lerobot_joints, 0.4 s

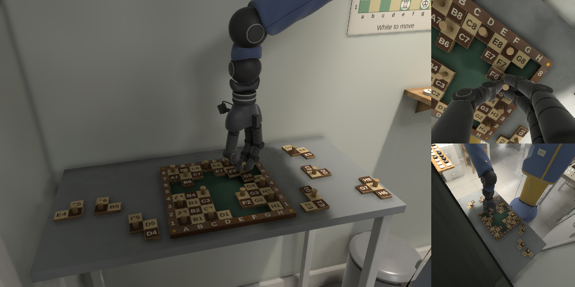R joints 113 33 -129 111 -59 8 -116, 722 -194 51, 1 1 -100, 17 -99 -1, 1, tips 0 -12 177, 15 10 178, -15 11 178. Torso joints 627. Camera 96 300 514, 75 -49 -45, -56 -83 -2
{"j1.pos": 113.1, "j2.pos": 33.2, "j3.pos": -129.4, "j4.pos": 110.7, "j5.pos": -58.7, "j6.pos": 8.4, "j7.pos": -116.5, "grip.pos": 1, "thumb_x.pos": 0.0, "thumb_y.pos": -12.4, "thumb_z.pos": 176.9, "index_x.pos": 15.2, "index_y.pos": 10.4, "index_z.pos": 178.0, "middle_x.pos": -15.2, "middle_y.pos": 11.4, "middle_z.pos": 178.5, "t1.pos": 627.5}

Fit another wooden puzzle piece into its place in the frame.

{"j1.pos": 112.9, "j2.pos": 33.0, "j3.pos": -129.3, "j4.pos": 110.5, "j5.pos": -58.7, "j6.pos": 8.4, "j7.pos": -116.4, "grip.pos": 0, "thumb_x.pos": 0.0, "thumb_y.pos": -9.7, "thumb_z.pos": 175.9, "index_x.pos": 15.2, "index_y.pos": 8.3, "index_z.pos": 177.3, "middle_x.pos": -15.2, "middle_y.pos": 9.0, "middle_z.pos": 177.7, "t1.pos": 627.5}
